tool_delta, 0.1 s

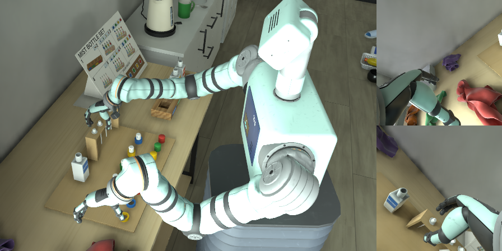R -242 947 1054, 1 100 1, -96 1 27, 52, tips 13 7 105, 20 72 106, 5 72 105. L -151 823 584, 0 100 0, 100 0 2, 81, tips 13 10 103, 18 -89 104, 3 -89 105. Base. Camera 1926, 5 66 75, 100 -7 0

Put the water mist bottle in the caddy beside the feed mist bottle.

R558517507499501499501t500500500i500500500m500500500 L500500500500500500500 B500500500
